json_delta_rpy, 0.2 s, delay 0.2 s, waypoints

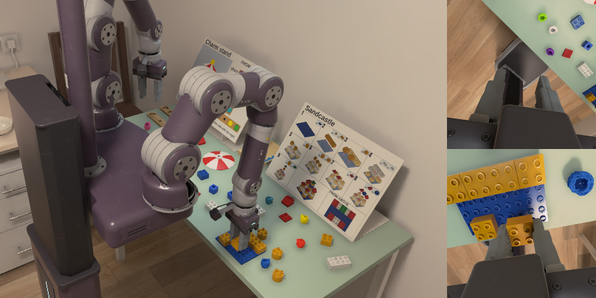R 300 -183 55, -1 0 -100, -1 -100 0, 30. L 274 283 324, 1 0 -100, 57 -82 0, 41. Base. Camera -396 -916 1057, 53 64 -56, 80 -60 7

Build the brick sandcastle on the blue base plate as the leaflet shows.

{"right": {"position": {"x": 0.6, "y": -1.1, "z": -2.3}, "rotation": {"roll": 0.4, "pitch": -0.2, "yaw": 0.5}, "grip": 0.00}, "left": {"position": {"x": 0.0, "y": -0.7, "z": 0.1}, "rotation": {"roll": -0.3, "pitch": 0.3, "yaw": 0.0}}, "base": {"forward": 0.1, "left": 0.0, "turn_left": 0.0}}
